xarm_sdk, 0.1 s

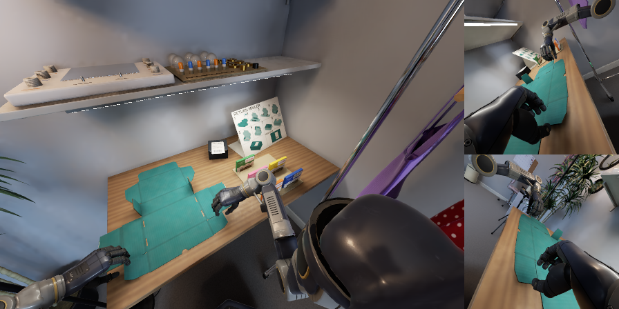R 423 -190 42, 12 32 -94, 32 89 34, 26, tips 15 26 125, 21 67 125, 4 67 125, -12 68 122, -28 70 109. L 423 190 41, 12 -32 -94, -33 88 -34, 26, tips 15 -27 124, 21 -67 125, 4 -68 126, -12 -68 122, -28 -70 109. Base. Camera 106 -44 651, 66 -40 -64, -52 -86 0
right.set_servo_cartesian([422.9, -189.8, 42.4, 160.3, 0.1, 160.2])
right.set_gripper_position(234)
right.move_thumb(15.0, 25.9, 125.0)
right.move_index(21.0, 67.2, 125.5)
right.move_middle(4.1, 67.4, 124.7)
right.move_ring(-12.4, 67.7, 121.7)
right.move_little(-27.6, 70.2, 109.2)
left.set_servo_cartesian([422.7, 189.7, 40.9, -160.1, -0.1, -159.4])
left.set_gripper_position(227)
left.move_thumb(14.9, -26.8, 124.1)
left.move_index(20.9, -67.2, 125.5)
left.move_middle(4.1, -67.7, 125.5)
left.move_ring(-12.4, -67.6, 121.7)
left.move_little(-27.6, -69.8, 109.3)
base.move(0.0, 0.0, 0.0)

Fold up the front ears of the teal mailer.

right.set_servo_cartesian([422.2, -190.3, 40.3, 160.3, 0.2, 160.2])
right.move_thumb(15.3, 25.2, 125.0)
right.move_index(20.9, 67.0, 125.0)
right.move_middle(4.1, 66.7, 124.4)
right.move_little(-27.5, 70.8, 109.3)
left.set_servo_cartesian([422.6, 188.3, 39.6, -160.1, 0.0, -159.4])
left.set_gripper_position(225)
left.move_thumb(15.2, -27.6, 124.2)
left.move_index(20.9, -67.3, 125.0)
left.move_middle(4.1, -67.6, 125.5)
left.move_little(-27.6, -69.5, 109.2)
base.move(0.2, 0.1, 0.0)
